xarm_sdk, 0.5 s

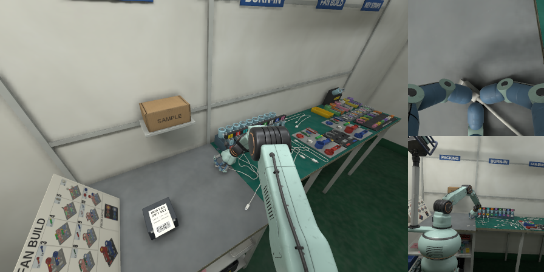R 604 -226 5, 36 37 -86, -60 -61 -51, 11, tips 0 -13 133, 12 7 133, -12 7 133. Base. Camera 50 169 731, 71 -38 -59, -47 -88 0
arm.set_servo_cartesian([603.6, -225.7, 5.5, -149.1, 0.3, -44.5])
arm.set_gripper_position(68)
arm.move_thumb(0.0, -13.4, 132.8)
arm.move_index(12.1, 6.7, 132.6)
arm.move_middle(-12.0, 6.6, 132.8)
base.move(0.0, 0.0, 0.0)

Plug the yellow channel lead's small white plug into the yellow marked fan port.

arm.set_servo_cartesian([603.8, -225.1, 4.4, -148.9, 0.4, -44.5])
arm.set_gripper_position(0)
arm.move_thumb(0.0, -8.4, 130.9)
arm.move_index(6.2, 3.4, 130.3)
arm.move_middle(-5.2, 3.2, 130.6)
base.move(-0.1, 0.0, 0.0)
